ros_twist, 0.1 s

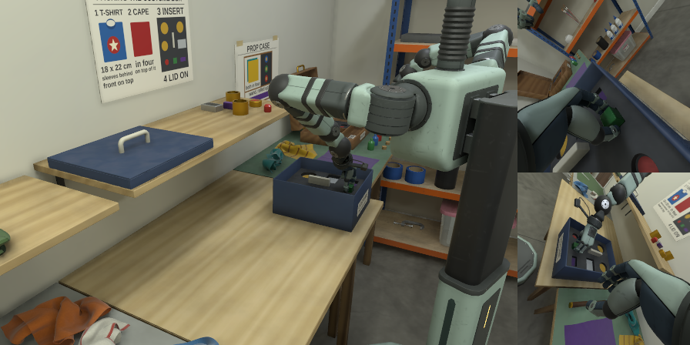R 400 -280 282, 0 0 -100, 31 95 0, 35, tips 12 15 104, 17 63 106, 3 63 105, -11 64 102. L 361 -50 102, 0 0 -100, -38 92 0, 24, tips 13 -19 104, 20 -56 105, 5 -56 105, -8 -36 47. Base. Camera -429 994 693, 72 -58 -39, -63 -78 0

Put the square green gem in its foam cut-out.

right_twist: {linear: {x: 0.000, y: 0.000, z: 0.000}, angular: {x: 0.00, y: 0.00, z: 0.00}}
right_gripper: {position: 0.035}
right_thumb: {thumb_x: 0.000, thumb_y: 0.000, thumb_z: 0.000}
right_index: {index_x: 0.000, index_y: 0.000, index_z: 0.000}
right_middle: {middle_x: 0.000, middle_y: 0.000, middle_z: 0.000}
right_ring: {ring_x: 0.000, ring_y: 0.000, ring_z: 0.000}
left_twist: {linear: {x: 0.000, y: 0.000, z: 0.000}, angular: {x: 0.00, y: 0.00, z: 0.00}}
left_gripper: {position: 0.025}
left_thumb: {thumb_x: 0.000, thumb_y: 0.000, thumb_z: 0.000}
left_index: {index_x: 0.000, index_y: -0.011, index_z: 0.011}
left_middle: {middle_x: 0.000, middle_y: 0.000, middle_z: 0.000}
left_ring: {ring_x: 0.000, ring_y: 0.000, ring_z: 0.000}
cmd_vel: {linear: {x: 0.000, y: 0.000}, angular: {z: 0.00}}
